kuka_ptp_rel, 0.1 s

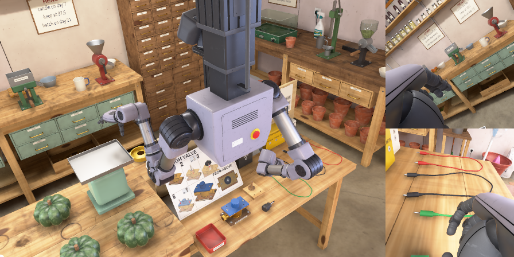R joints -51 2 110 -41 -60 140, 121 -387 825, 39 -2 -92, -31 -95 -11, 13, tips 16 27 109, 23 66 109, 5 43 74, -11 40 66, -27 38 60. L joints 23 3 132 -9 -98 8, 518 315 1221, 35 7 -93, -91 -22 -36, 96, tips 15 12 123, 26 -105 124, 5 -106 125, -16 -106 122, -40 -102 103. Torso joints 576. Base. Camera -861 670 2066, 72 -42 -55, -54 -84 -8

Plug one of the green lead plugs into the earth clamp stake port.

R: PTP_REL {A1 1.27, A2 -0.27, A3 -0.81, A4 0.05, A5 -0.55, A6 -0.09}
R: GRIP(12.9)
L: PTP_REL {A1 0.08, A2 0.03, A3 -0.05, A4 0.02, A5 -0.01, A6 0.01}
